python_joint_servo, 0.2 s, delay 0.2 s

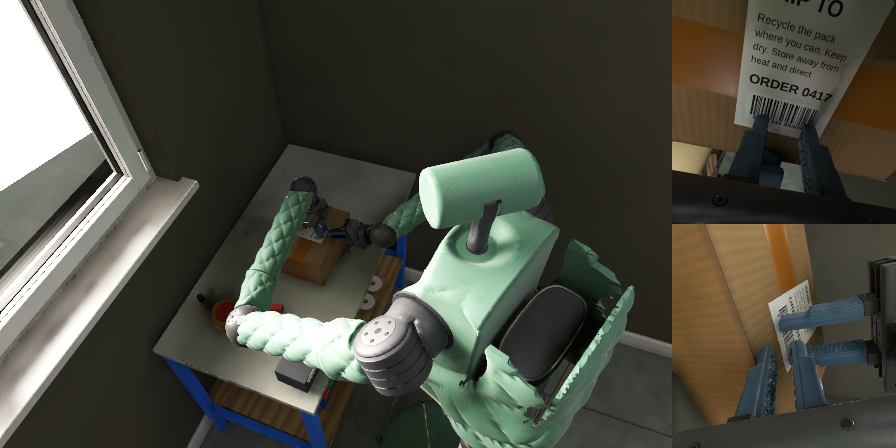R joints 46 56 -89 126 -21 -55 -1, 649 -155 145, 86 28 -42, 40 12 91, 15. L joints 55 13 -72 88 69 -97 89, 690 -145 139, -23 -8 -97, 33 -94 0, 28. Torso joints 908. Base. Camera -194 612 1597, 46 -43 -77, -74 -67 -7
right.servo_j([0.800, 0.971, -1.557, 2.197, -0.371, -0.959, -0.011])
right.gripper.move(0.015)
left.servo_j([0.958, 0.219, -1.254, 1.539, 1.211, -1.692, 1.553])
left.gripper.move(0.028)
torso.move(0.908)
base.move(0.000, 0.000, 0.000)

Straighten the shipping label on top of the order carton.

right.servo_j([0.809, 1.041, -1.541, 2.234, -0.341, -0.923, -0.018])
right.gripper.move(0.056)
left.servo_j([0.969, 0.259, -1.225, 1.604, 1.244, -1.735, 1.571])
left.gripper.move(0.068)
